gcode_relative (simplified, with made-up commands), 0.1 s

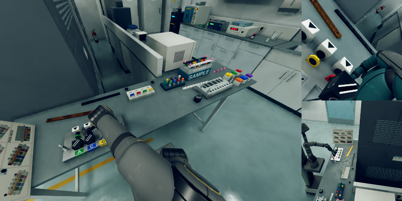R 371 191 111, 0 -1 -100, 100 -1 0, 22, tips 13 15 104, 12 62 105, 6 38 53. Base. Camera 11 123 584, 62 -32 -72, -45 -89 0

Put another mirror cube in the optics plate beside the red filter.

G91 G1 X-0.4 Y0.6 Z-7.7 A0.0 B0.0 C0.0 S7.2
